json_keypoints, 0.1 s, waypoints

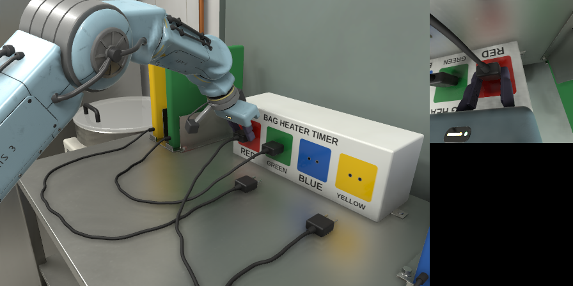R 756 202 78, 48 0 -88, 0 100 0, 33. Camera 228 -356 371, 58 71 -39, 78 -63 1
{"arm": {"points": [698.0, 201.8, 183.6, 755.6, 175.1, 78.3, 755.4, 228.6, 78.2]}}

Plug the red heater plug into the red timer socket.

{"arm": {"points": [696.2, 204.7, 183.6, 753.3, 169.7, 78.1, 753.3, 239.5, 78.1]}}
